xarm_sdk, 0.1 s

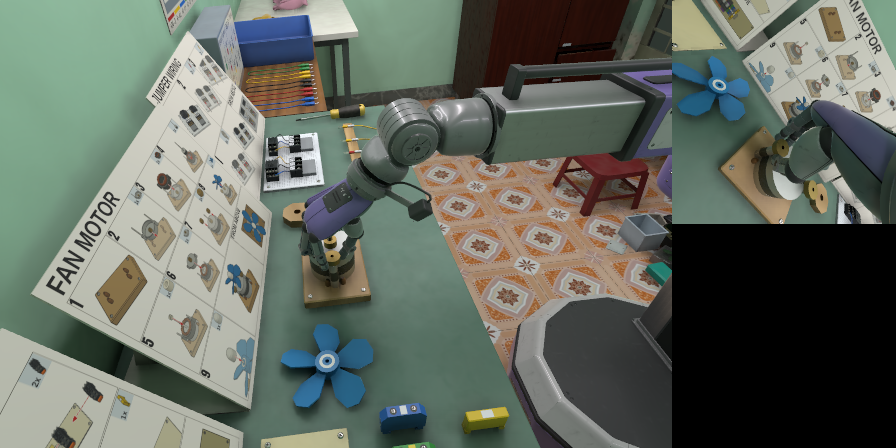R 813 78 85, 3 -16 -99, 98 22 -1, 18, tips 13 31 122, 24 64 123, 6 63 122, -8 31 75, -17 31 66. Base. Camera 816 528 538, -2 -76 -65, -99 9 -7
arm.set_servo_cartesian([812.8, 77.6, 85.3, -179.5, 9.5, 102.7])
arm.set_gripper_position(161)
arm.move_thumb(13.4, 30.8, 121.6)
arm.move_index(23.7, 63.7, 122.9)
arm.move_middle(6.2, 63.2, 122.2)
arm.move_ring(-8.2, 30.7, 75.5)
arm.move_little(-17.2, 31.1, 66.5)
base.move(0.0, 0.0, 0.0)

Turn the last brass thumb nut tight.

arm.set_servo_cartesian([814.5, 79.0, 86.2, -179.9, 10.1, 74.1])
arm.set_gripper_position(22)
arm.move_thumb(17.4, 45.8, 116.6)
arm.move_index(22.6, 53.8, 121.0)
arm.move_middle(6.1, 56.3, 120.4)
arm.move_ring(-8.2, 29.7, 71.5)
arm.move_little(-16.2, 31.1, 62.5)
